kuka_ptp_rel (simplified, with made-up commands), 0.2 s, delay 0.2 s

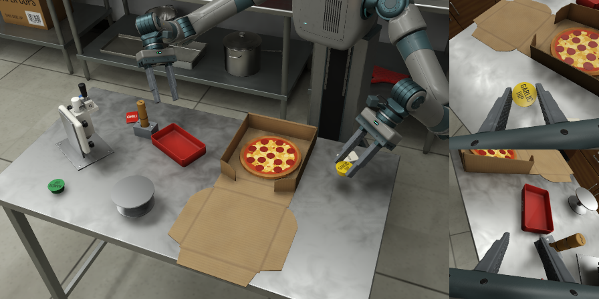R joints 51 40 -25 96 -103 85 -48, 718 -249 91, 39 57 -72, 92 -25 30, 60. L joints 32 46 -3 111 -116 92 -4, 654 388 77, 57 -32 -76, -49 -87 0, 48. Torso joints 636. Base. Camera 1592 755 1030, -56 -49 -67, -62 78 -5

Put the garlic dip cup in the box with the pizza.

R: PTP_REL {A1 -0.55, A2 1.11, A3 1.81, A4 -3.67, A5 0.65, A6 -1.20, A7 3.26}
L: GRIP(46.6)
